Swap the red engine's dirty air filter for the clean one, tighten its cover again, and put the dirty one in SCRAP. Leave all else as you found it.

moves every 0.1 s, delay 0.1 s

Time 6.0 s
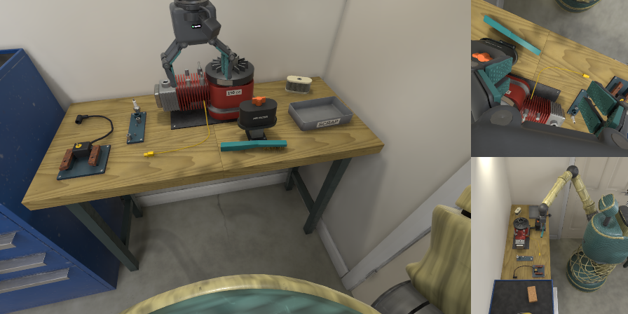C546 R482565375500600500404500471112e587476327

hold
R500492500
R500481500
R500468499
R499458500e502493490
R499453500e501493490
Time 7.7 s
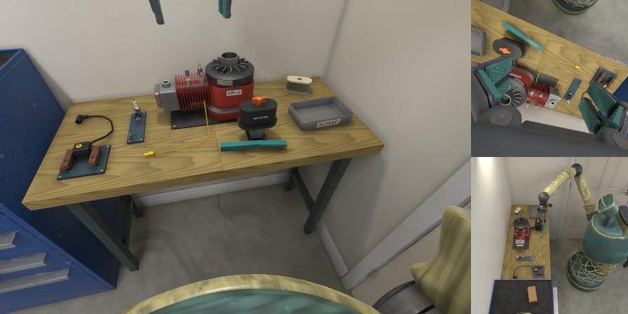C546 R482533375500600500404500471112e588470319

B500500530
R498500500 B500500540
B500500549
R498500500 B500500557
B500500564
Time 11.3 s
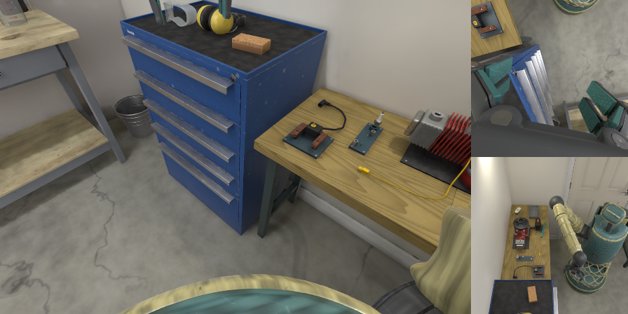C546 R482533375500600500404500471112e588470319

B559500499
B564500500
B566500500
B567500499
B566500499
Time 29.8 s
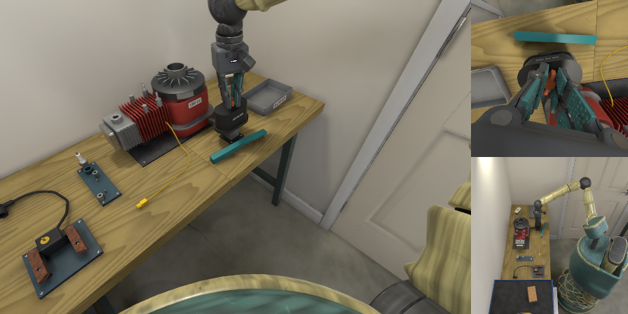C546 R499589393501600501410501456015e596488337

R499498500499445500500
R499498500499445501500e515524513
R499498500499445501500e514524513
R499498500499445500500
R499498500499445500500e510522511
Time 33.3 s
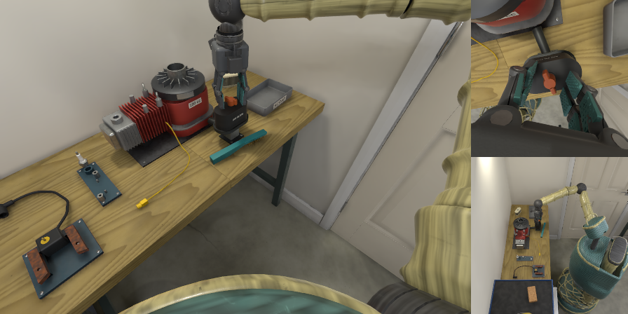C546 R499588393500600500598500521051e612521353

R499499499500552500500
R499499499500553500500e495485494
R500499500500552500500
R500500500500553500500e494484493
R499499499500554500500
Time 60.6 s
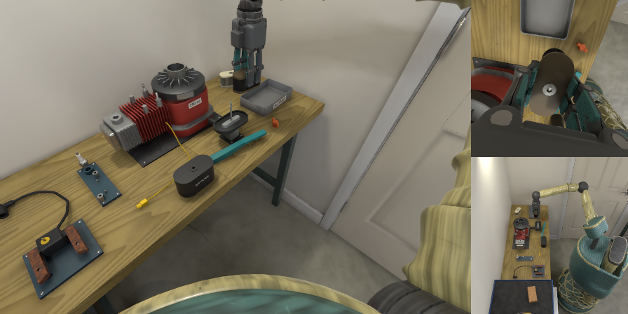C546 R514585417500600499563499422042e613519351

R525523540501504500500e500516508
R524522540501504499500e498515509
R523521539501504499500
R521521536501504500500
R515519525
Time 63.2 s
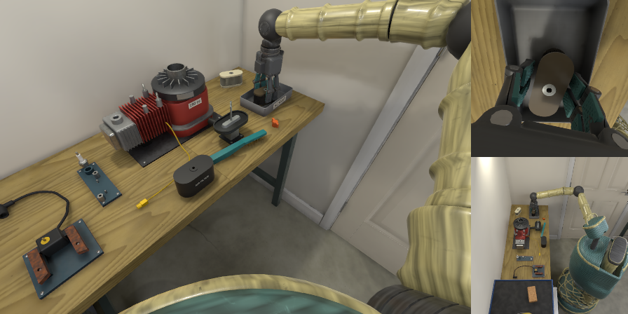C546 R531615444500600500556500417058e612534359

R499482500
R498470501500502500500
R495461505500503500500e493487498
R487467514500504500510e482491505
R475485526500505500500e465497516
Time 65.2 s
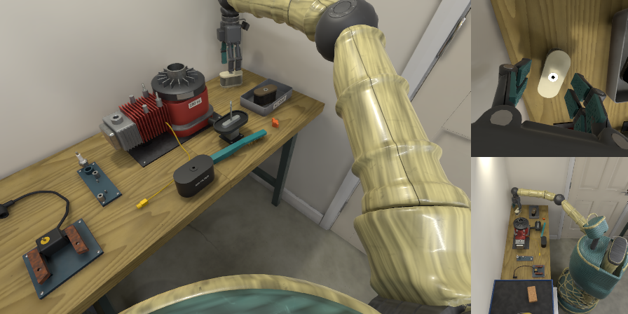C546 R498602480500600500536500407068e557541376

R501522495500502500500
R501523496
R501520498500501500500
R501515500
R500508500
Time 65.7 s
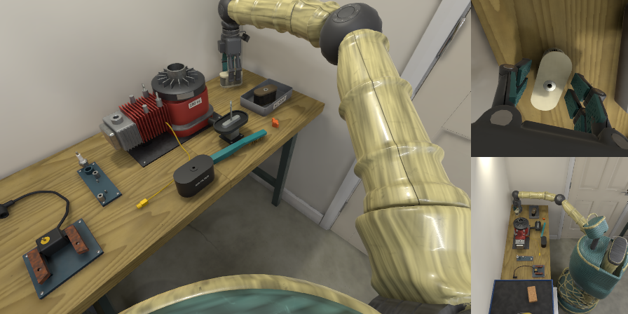C546 R499614479500600500533500406068e560544376

hold
hold
R499499500501500500472
hold
hold
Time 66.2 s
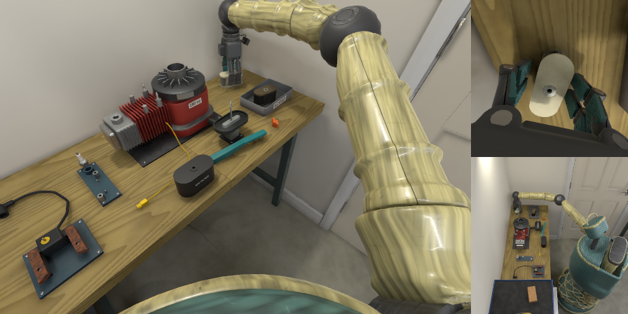C546 R499615479500600501533501406056e560544376

hold
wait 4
R500499499
hold
hold
hold
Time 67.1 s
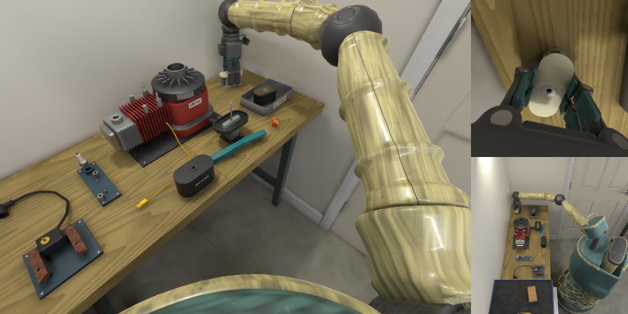C546 R499615479500600501533501406042e561544376

R499485499e500498500
R499471498
R500461491500497500500
R500459481500495500500
R500466466500494500500
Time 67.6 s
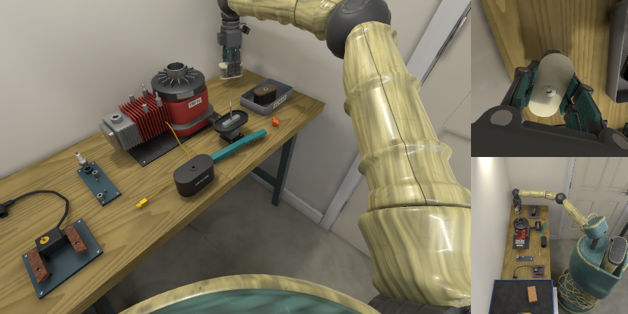C546 R499603476500600501536501407042e562539375

R500477453499493500500e540472485
R501483447499492500500e543476484
R501483446499492500500e540478483
R500482446499492500500e535480482
R500482445499492500500e532482482
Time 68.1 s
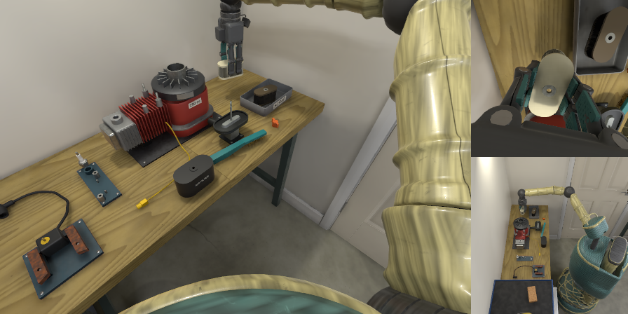C546 R499592450500600501548501412042e582525367

R500483446499493500500e530485483
R502483446499493500500e528485483
R502484446499493500500e526486483
R501484446499492500500e523488483
R499483446499492500500e520489484
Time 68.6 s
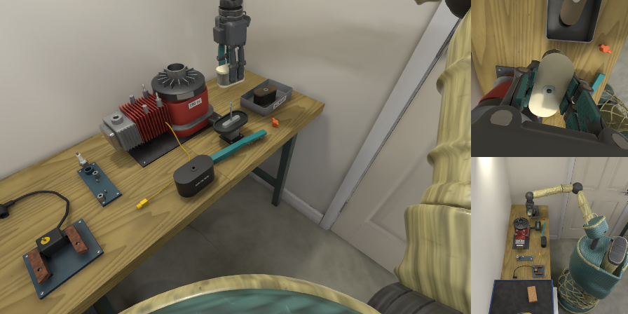C546 R499582419500600502561501421042e601514355

R499483446499493500500e519490485
R500484447499493500500e517491485
R501489452498493499500e515493487
R500502469498494500500
R499514488499496500500
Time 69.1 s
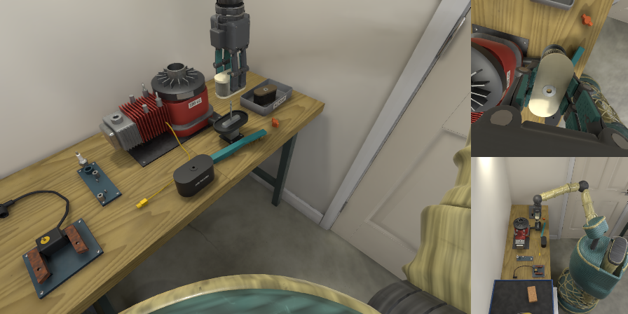C546 R500576394500600501571501429042e610510348

R499514498
R499505499
hold
hold
R500512501
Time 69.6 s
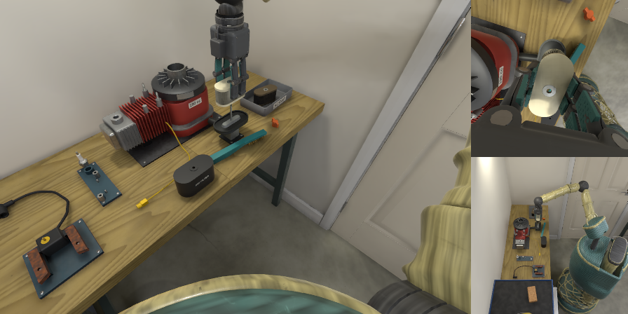C546 R499580393500600501572500430042e610511348

R500525501
R500530501500499500500e501512507
R501527501e501513507
R500520500e501509505
R499513499
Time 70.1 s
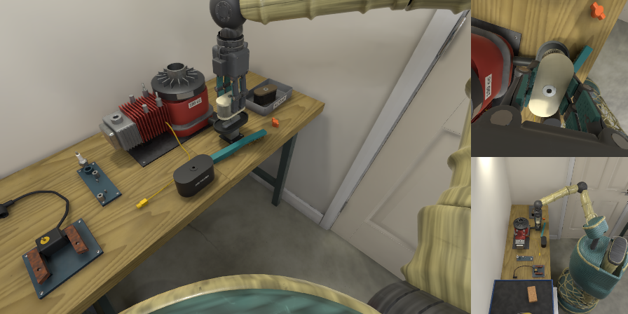C546 R500593394500600500572500431042e610516351

R499511499
R500512499
R500513500
R500513500
hold
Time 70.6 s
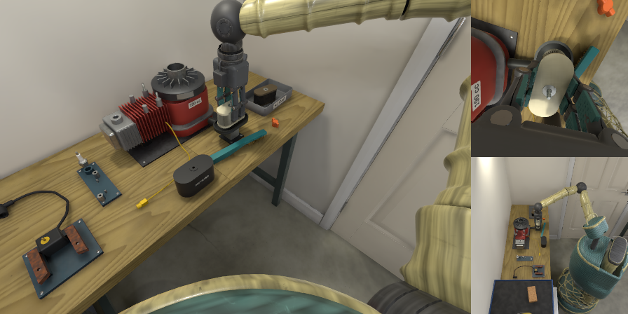C546 R500599393500600500572500431042e609517352

R500502499
hold
hold
R499500500500500500520
hold
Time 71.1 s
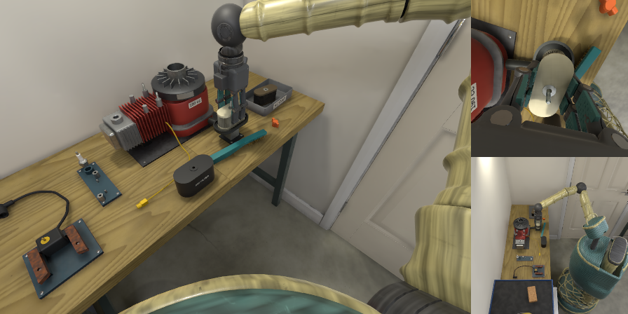C546 R500601393500600500572500431042e609518353

hold
hold
R500498500
R500487500
R499473499e502493495
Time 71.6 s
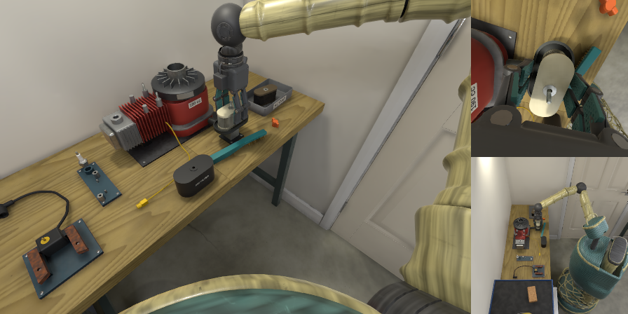C546 R500600393500600500572500431062e609518353

R496462493e501488493
R492462485500500500520e498484491
R485480471e493485494
R479502459e489490499
R477515455e486492503
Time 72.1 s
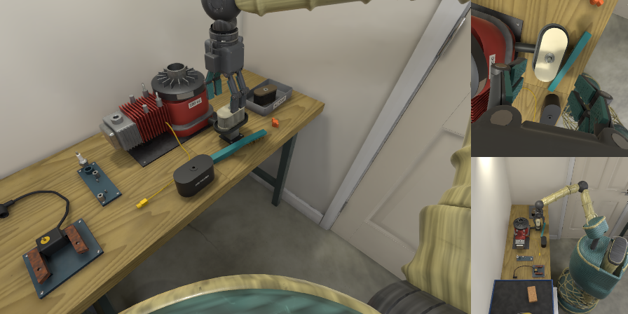C546 R495586384500600501572500431082e609511349

R477518454e483492504
R478518453499501500500e481492504
R478518453e479493505
R477517455e475492505
R478517458e474492505
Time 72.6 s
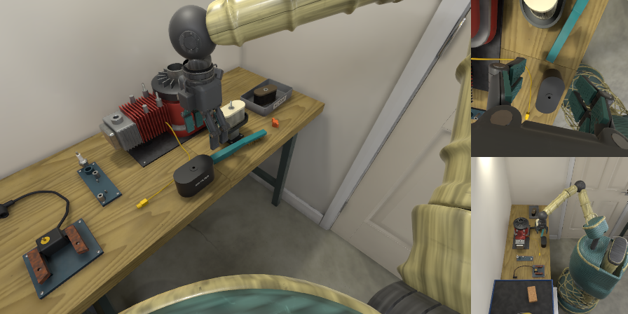C546 R481596357501600501572500430082e596506351

R482514466e478494505
R488509476e485496504
R494505488
R498502496
hold
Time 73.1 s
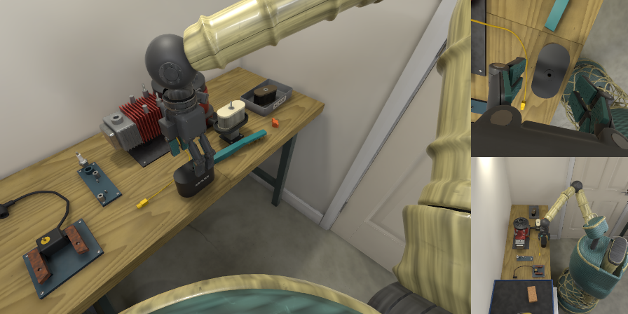C546 R476601347501600501572500430082e588503353

hold
R500509500
R500519500
R500524500
R499523500e494510508
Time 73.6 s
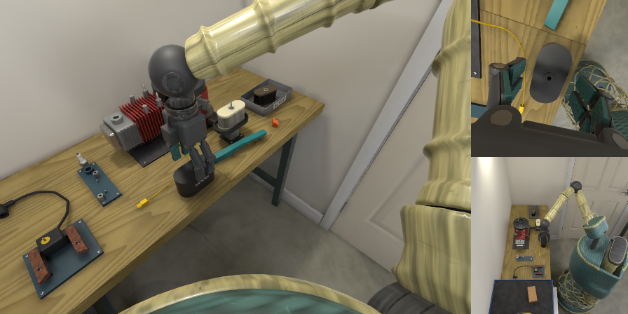C546 R476606347500600500572500430082e587505354

R500521499
R500517499
R500508500
R500502500
R500500500
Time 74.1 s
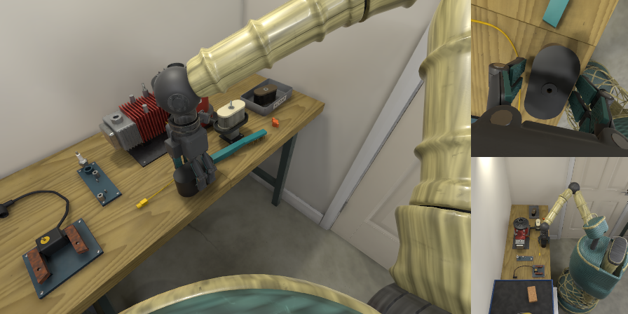C546 R476614347500600500572500430082e585508357

R500500500500500500472
hold
hold
hold
hold
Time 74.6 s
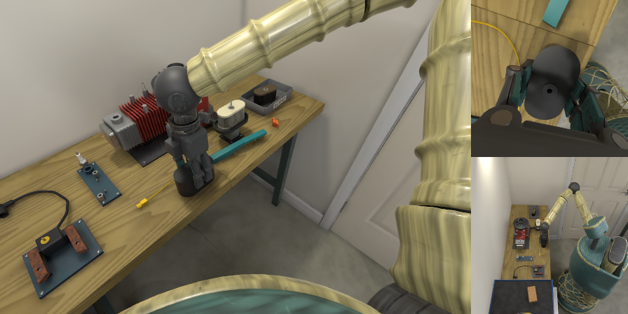C546 R476614347500600500572500430057e585508357

hold
R499487500
R500473500e508491492
R501460501e513488488
R502453505e516487486
R506452514e519490486
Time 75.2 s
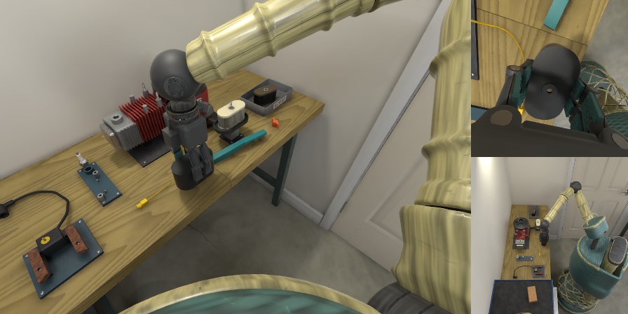C546 R476601347500600500572500430057e590503352

R511457523e522495488
R517466534e523501491
R520475541e523506494
R521481544e521509496
R522484544e518509497
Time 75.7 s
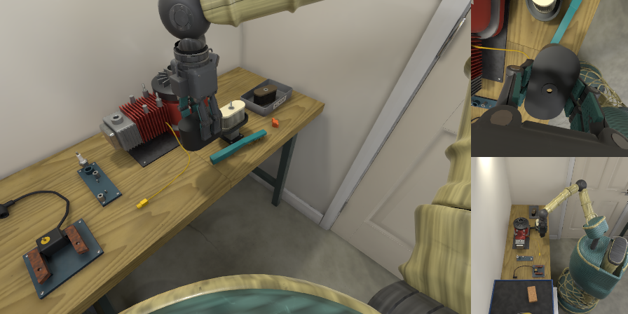C546 R483583361500600500572500430057e600503348

R522484545e516509498
R522485546e513508499
R522488545e510507500
R520491541e507507501
R513502528
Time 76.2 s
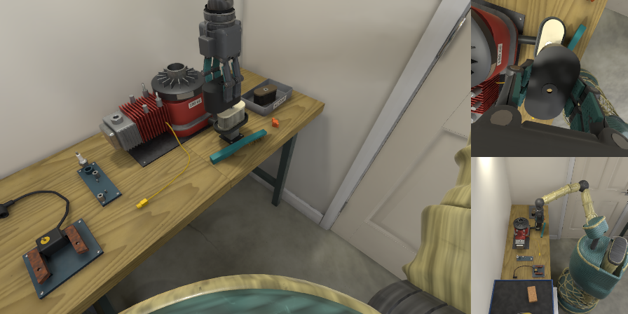C546 R495575385500600499572499430057e609508347

R506513514
R501512505
hold
hold
R500500499501500500500
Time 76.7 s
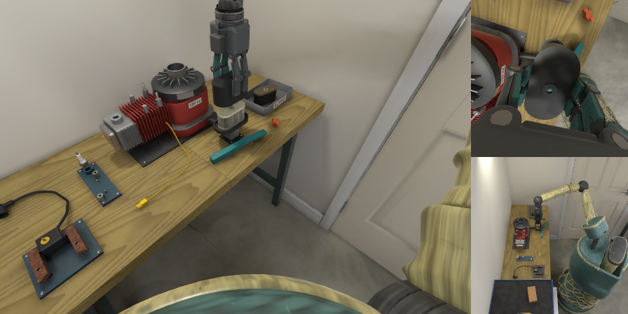C546 R499578393500600500572500430057e610511348

R500500500
R500501500
R499511500
R499522500
R500528500e501511507
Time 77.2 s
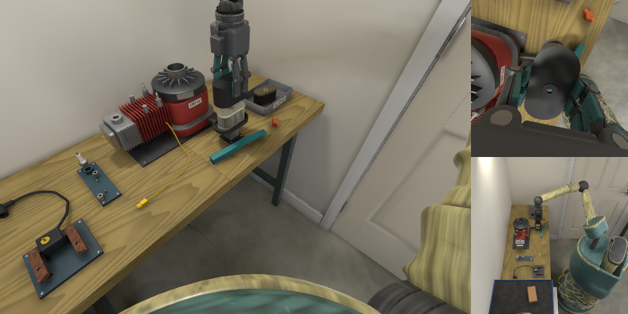C546 R499581393500600500572500430057e610512349

R500529499e501512507
R500524499e500510506
R500517500
R500512500
R500511499
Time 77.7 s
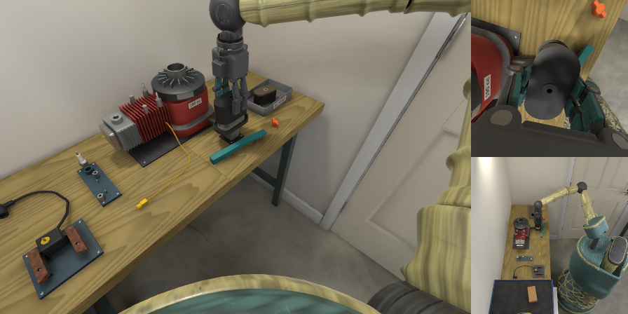C546 R499594393500600500572500430057e610517352

R499511499
R499511500
R500507500
hold
hold
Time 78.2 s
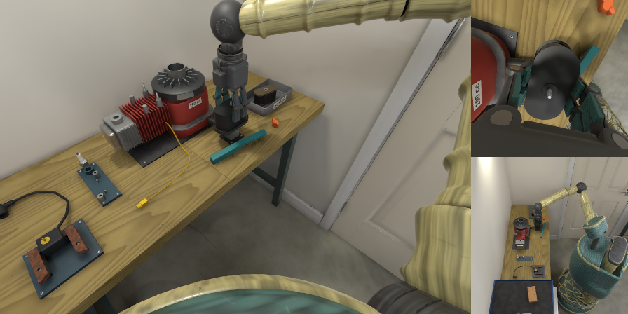C546 R499599393500600500572500430057e610518353

hold
R499500500500500500517
hold
hold
hold
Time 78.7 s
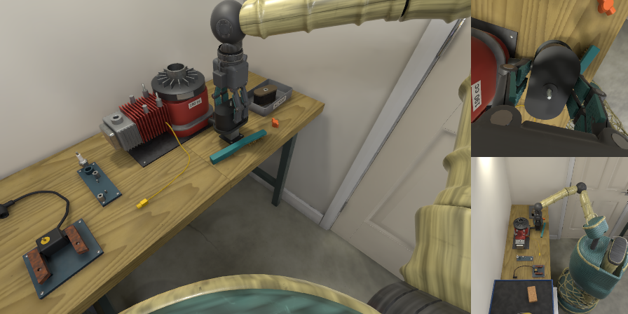C546 R499599393500600500572500430074e610518353

R500497499
R500485500
R501472500500498500500e502494495
R506462502500490500500e507494492
R514461506500480500477e513498491
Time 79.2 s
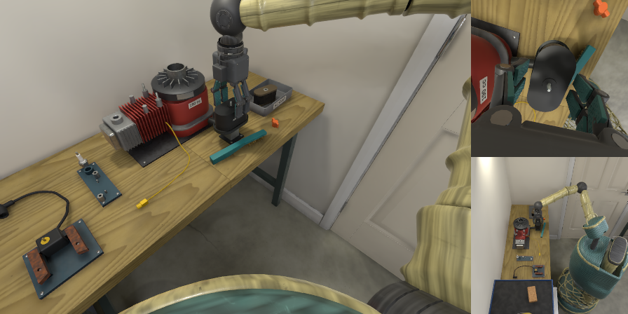C546 R500591393500600500574500433074e611516350

R531476512500475500500e524509490
R545496517500473499500e534520490
R552507520500473499500e537525489
R552509520500473500500e535526488
R547517518500470500500e532527489
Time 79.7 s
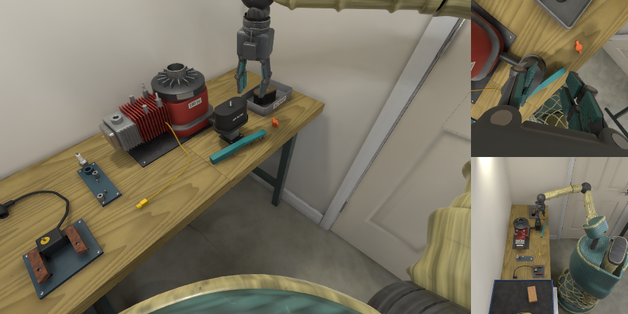C546 R520584401500600500597500474051e628526344

R541528516500468499500e526528492
R528541511500468499500
R515546505500471499500
R505539501501478500500
R501528500501485500500
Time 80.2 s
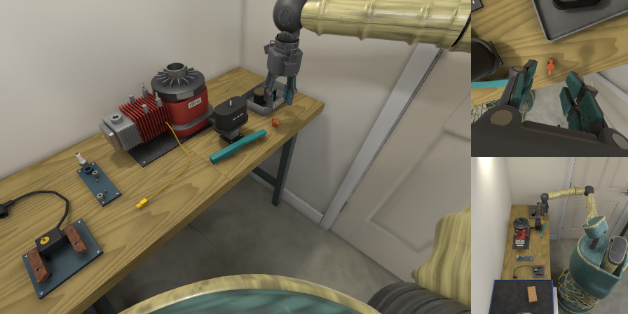C546 R536600407500600500597500525051e636536342

R500514499500493500500
R499504500500498500500
R499500500
R499499500
hold
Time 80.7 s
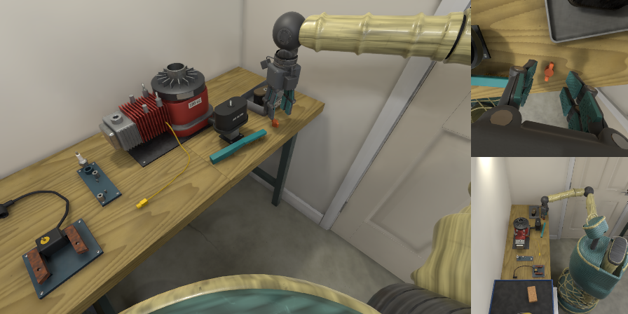C546 R537608407500600500592500539051e637539343

hold
hold
R499499500
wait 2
R499500499
hold
R499504500e500505502
